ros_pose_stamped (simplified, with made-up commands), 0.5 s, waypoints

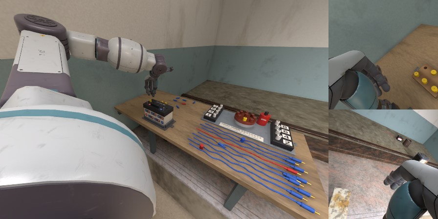R 805 -215 359, 0 0 -100, 100 -1 0, 119, tips 21 -14 152, 30 130 154, 6 130 155. L 368 838 171, -2 2 -100, 33 -94 -3, 16, tips 21 -39 153, 34 -76 155, 9 -76 154. Base. Head 70 31. Camera 193 85 496, 29 80 -52, 94 -34 0
right_pose: {position: {x: 0.8047, y: -0.2150, z: 0.3590}, orientation: {x: -0.710, y: -0.704, z: -0.001, w: 0.001}}
right_gripper: {position: 0.1190}
right_thumb: {thumb_x: 0.0213, thumb_y: -0.0136, thumb_z: 0.1519}
right_index: {index_x: 0.0299, index_y: 0.1296, index_z: 0.1536}
right_middle: {middle_x: 0.0057, middle_y: 0.1303, middle_z: 0.1545}
left_pose: {position: {x: 0.3679, y: 0.8384, z: 0.1707}, orientation: {x: -0.985, y: -0.170, z: 0.009, w: 0.014}}
left_gripper: {position: 0.0164}
left_thumb: {thumb_x: 0.0211, thumb_y: -0.0393, thumb_z: 0.1534}
left_index: {index_x: 0.0337, index_y: -0.0760, index_z: 0.1545}
left_middle: {middle_x: 0.0093, middle_y: -0.0764, middle_z: 0.1544}
base: {forward: 0.0000, left: 0.0000, turn_left: 0.000}
head: {pan: 1.222, tilt: 0.544}

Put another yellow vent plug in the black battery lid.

left_pose: {position: {x: 0.4154, y: 0.9323, z: 0.1375}, orientation: {x: -0.999, y: 0.053, z: 0.000, w: 0.001}}
left_gripper: {position: 0.0163}
left_thumb: {thumb_x: 0.0207, thumb_y: -0.0398, thumb_z: 0.1536}
